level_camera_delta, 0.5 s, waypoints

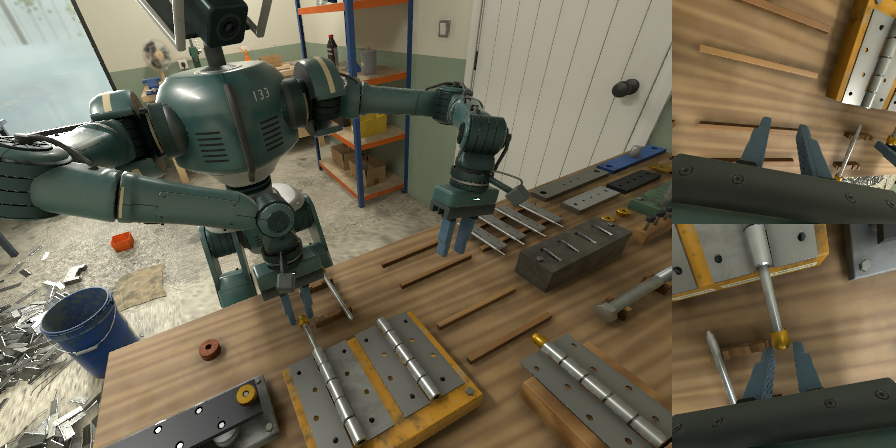R -115 469 393, 6 99 -14, -91 0 -42, 24. L 180 398 467, -19 96 -19, -89 -25 -39, 32. Base. Camera 509, -6 57 82, 99 10 0

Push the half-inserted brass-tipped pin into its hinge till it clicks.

R500500501501500501478 L500500500501500500500 B500500500
